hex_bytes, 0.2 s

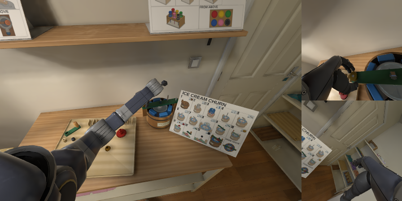R 474 319 119, 39 91 16, 53 -36 77, 96, tips 15 -12 123, 21 106 124, 4 106 125, -13 107 122, -28 104 102. L -45 552 542, 1 100 1, 65 0 -76, 35, tips 15 -22 124, 23 -71 126, 6 -71 125, -10 -40 66, -22 -39 59. Base. Camera 1598, 0 69 72, 100 0 0

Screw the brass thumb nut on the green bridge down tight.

7FB8048068008008000008008008008008008008008008008008008008008008007FD80C7F78027FE64CA4C800800800800800800800800800800800800800800800800800800
